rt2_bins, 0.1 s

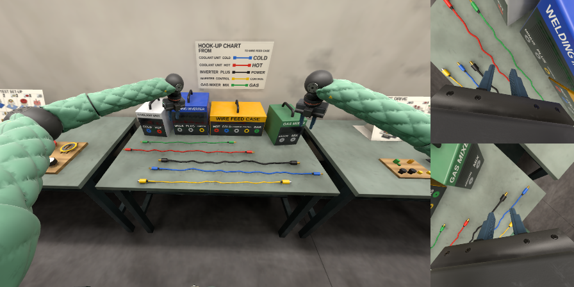R 758 -399 1080, 11 -22 -97, -63 -77 11, 33. L 885 283 1025, 9 23 -97, 66 -74 -11, 33. Base. Head 3 40. Camera 150 3 1472, 76 4 -65, 5 -100 0

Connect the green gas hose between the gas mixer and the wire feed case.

0 135 142 119 124 125 118 179 128 139 122 131 127 137 179 128 128 128 128 128
